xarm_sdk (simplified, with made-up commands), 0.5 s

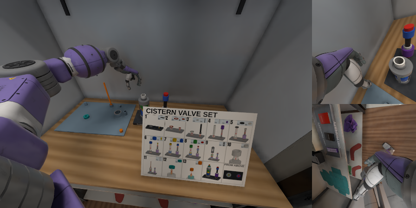R 140 -107 677, 11 99 -12, 17 -14 -97, 96, tips 15 -12 123, 21 106 124, 4 106 125, -13 107 122. L 563 507 1029, 0 -2 -100, -99 12 0, 58, tips 15 -10 124, 23 -83 125, 6 -84 125, -10 -40 66. Base. Head 35 37. Camera 152 50 1341, 65 45 -61, 57 -82 0
right.set_servo_cartesian([139.9, -107.3, 676.6, -97.3, -10.7, -4.9])
right.set_gripper_position(850)
right.move_thumb(15.0, -12.0, 123.1)
right.move_index(21.1, 105.7, 124.2)
right.move_middle(4.0, 106.4, 125.3)
right.move_ring(-12.5, 106.7, 121.6)
left.set_servo_cartesian([563.2, 507.0, 1029.2, -179.9, -1.1, -96.8])
left.set_gripper_position(516)
left.move_thumb(14.9, -10.1, 124.1)
left.move_index(23.3, -83.2, 124.9)
left.move_middle(6.4, -83.6, 125.5)
left.move_ring(-10.2, -40.1, 65.8)
base.move(0.0, 0.0, 0.0)
head.move(34.9, 37.4)

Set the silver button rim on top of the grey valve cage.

right.set_servo_cartesian([140.1, -107.2, 676.6, -97.3, -10.7, -4.9])
right.move_thumb(14.9, -12.0, 123.1)
right.move_index(21.1, 105.6, 124.3)
right.move_middle(3.9, 106.3, 125.3)
right.move_ring(-12.6, 106.7, 121.6)
left.set_servo_cartesian([547.1, 554.5, 976.4, -180.0, -0.6, -62.5])
left.set_gripper_position(514)
left.move_thumb(15.0, -10.0, 124.2)
left.move_index(23.2, -83.8, 125.4)
left.move_middle(6.3, -84.2, 125.3)
left.move_ring(-10.2, -40.1, 65.0)
